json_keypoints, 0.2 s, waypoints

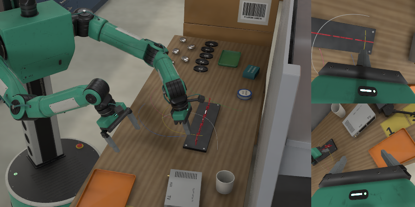R 828 6 1048, 34 31 -89, 29 -93 -22, 110. L 799 325 905, 24 17 -96, 58 -81 1, 0. Camera 1825 -596 2005, -66 48 -57, 59 80 0
{"right": {"points": [786.7, -31.3, 1153.9, 808.6, 66.8, 1061.6, 846.6, -54.3, 1033.5]}, "left": {"points": [769.8, 304.6, 1019.7, 805.0, 316.5, 905.2, 793.4, 332.8, 905.0]}}

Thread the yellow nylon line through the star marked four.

{"right": {"points": [786.6, -31.4, 1153.9, 808.5, 66.7, 1061.6, 846.5, -54.4, 1033.5]}, "left": {"points": [778.6, 311.3, 1021.5, 814.4, 323.5, 907.2, 802.8, 339.7, 907.0]}}
